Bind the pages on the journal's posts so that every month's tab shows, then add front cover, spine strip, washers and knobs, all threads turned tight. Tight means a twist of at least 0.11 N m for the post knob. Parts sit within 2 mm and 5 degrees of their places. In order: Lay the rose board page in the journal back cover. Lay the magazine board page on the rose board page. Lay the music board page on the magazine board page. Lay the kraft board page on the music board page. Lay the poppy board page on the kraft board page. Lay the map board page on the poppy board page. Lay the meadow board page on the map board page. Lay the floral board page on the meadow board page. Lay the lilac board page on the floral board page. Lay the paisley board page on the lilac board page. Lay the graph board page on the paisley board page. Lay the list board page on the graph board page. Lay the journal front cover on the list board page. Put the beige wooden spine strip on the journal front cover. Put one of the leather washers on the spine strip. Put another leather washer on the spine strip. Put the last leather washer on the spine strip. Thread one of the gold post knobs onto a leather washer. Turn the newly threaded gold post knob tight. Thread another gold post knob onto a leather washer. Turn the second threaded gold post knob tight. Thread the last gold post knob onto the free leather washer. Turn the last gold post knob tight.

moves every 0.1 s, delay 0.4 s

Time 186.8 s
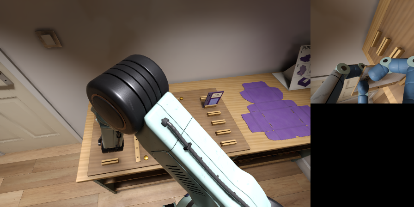C552 R443651359471537588484589457022t500517628i516511605m484511606e491547290 E491552

hold
hold
hold
hold
hold
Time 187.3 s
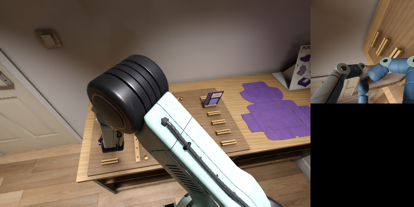C552 R443651359471537588484589457022t500517628i516511605m484511606e491547290 E491552

R500499498
R500498496
R500498495
R500500497
R500503499
R500505501
R500505501
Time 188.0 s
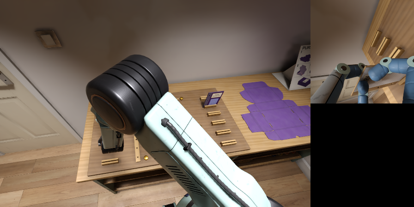C552 R443651358471537588484589457022t500517628i516511605m484511606e491547289 E491552

R500500499
hold
R500500501
hold
hold
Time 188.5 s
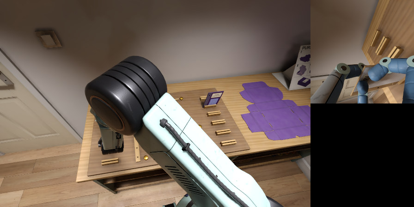C552 R443651358470537588484589457021t500517628i516511605m484511606e490548289 E491552

hold
R500488500499500500500
R501478500498501499500
R504482500493503496500
R507493500487505492500
R510499500484505491500
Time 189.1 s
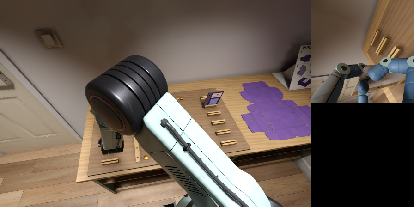C552 R444651358471538588484589457022t500517628i516511605m484511606e491547289 E491552

R513501499482505492500
R518502499482505493500
R521503499482504494500
R525505499482504494500
R528507498481504495500
